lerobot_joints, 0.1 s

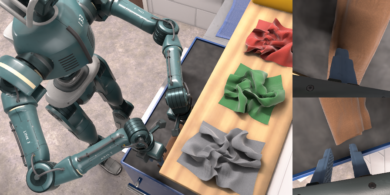R joints 70 40 -72 100 63 -90 -34, 517 -175 452, 24 -1 -97, 97 0 24, 30. L joints 73 5 -75 66 58 -89 -32, 566 -10 432, 22 1 -98, -98 0 -22, 0. Torso joints 499. Base. Camera 736 -403 1417, -34 39 -86, 86 49 -12
{"right_j1.pos": 69.6, "right_j2.pos": 39.6, "right_j3.pos": -71.7, "right_j4.pos": 100.0, "right_j5.pos": 63.4, "right_j6.pos": -90.1, "right_j7.pos": -34.0, "right_grip.pos": 27, "left_j1.pos": 73.2, "left_j2.pos": 4.7, "left_j3.pos": -75.4, "left_j4.pos": 66.5, "left_j5.pos": 58.4, "left_j6.pos": -88.7, "left_j7.pos": -31.8, "left_grip.pos": 0, "t1.pos": 498.5, "forward.pos": 0.0, "left.pos": 0.0, "turn_left.pos": 0.0}

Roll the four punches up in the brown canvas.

{"right_j1.pos": 69.7, "right_j2.pos": 39.4, "right_j3.pos": -71.3, "right_j4.pos": 100.7, "right_j5.pos": 66.5, "right_j6.pos": -92.9, "right_j7.pos": -33.3, "right_grip.pos": 29, "left_j1.pos": 73.0, "left_j2.pos": 2.2, "left_j3.pos": -75.0, "left_j4.pos": 62.6, "left_j5.pos": 59.8, "left_j6.pos": -89.3, "left_j7.pos": -33.1, "left_grip.pos": 0, "t1.pos": 498.5, "forward.pos": -0.1, "left.pos": 0.0, "turn_left.pos": 0.0}
